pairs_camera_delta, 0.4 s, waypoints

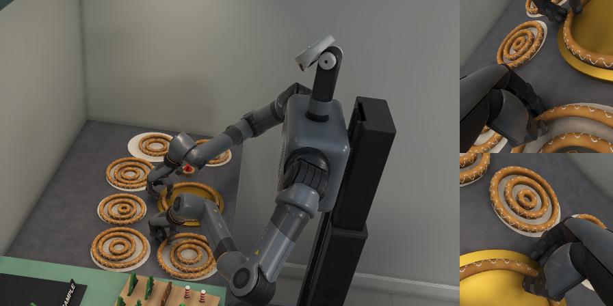R -239 149 1857, 12 82 56, -99 5 14, 25, tips 17 26 124, 25 68 125, 6 67 124, -13 41 67. L -209 278 1703, -5 85 53, 82 33 -46, 7, tips 16 -30 123, 24 -54 124, 6 -53 124, -13 -40 64. Base. Camera 1233, 11 -82 -57

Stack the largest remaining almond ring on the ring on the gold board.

R: position x=-8 y=-26 z=-8 rotation rx=+0.0 ry=+0.0 rz=-0.1 grip=+1 thumb thumb_x=+0 thumb_y=+0 thumb_z=+1 index index_x=+0 index_y=+0 index_z=+0 middle middle_x=+0 middle_y=+2 middle_z=+1 ring ring_x=+0 ring_y=+0 ring_z=-1 | L: position x=+2 y=-5 z=-5 rotation rx=+0.1 ry=+0.3 rz=-0.4 grip=-7 thumb thumb_x=+3 thumb_y=-26 thumb_z=-10 index index_x=-1 index_y=+13 index_z=-6 middle middle_x=+0 middle_y=+13 middle_z=-7 ring ring_x=+0 ring_y=+0 ring_z=-4 | base forward=+0 left=+0 turn_left=+0.0
